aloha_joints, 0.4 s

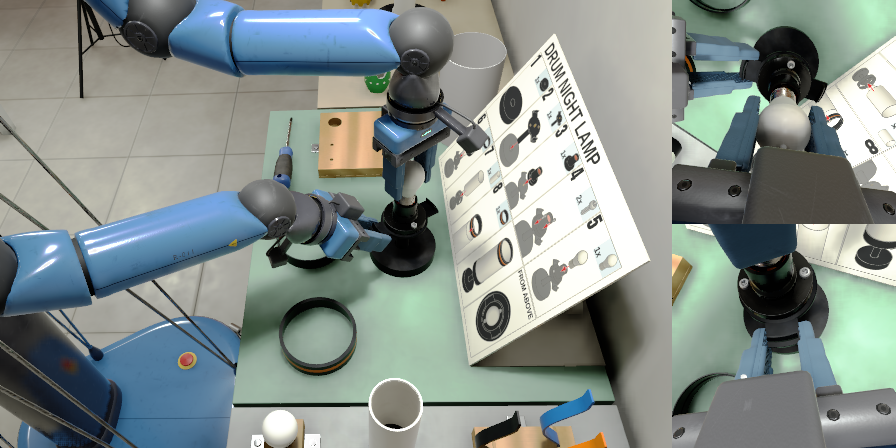R joints -32 8 70 -3 -33 4, 548 68 882, 62 35 -71, 49 -87 0, 28. L joints -13 30 66 0 -96 140, 598 95 973, 0 0 -100, 80 60 0, 44. Torso joints 832. Base. Camera 525 -444 1554, -4 62 -78, 100 1 -5
[-0.228, 0.520, 1.156, 0.001, -1.679, 2.447, 0.46, -0.557, 0.139, 1.222, -0.054, -0.576, 0.072, 0.29, 0.832, 0.000, 0.000, 0.000]

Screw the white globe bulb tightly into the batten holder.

[-0.228, 0.521, 1.124, 0.001, -1.648, 2.446, 0.43, -0.557, 0.140, 1.220, -0.054, -0.576, 0.072, 0.00, 0.832, 0.000, 0.000, 0.000]
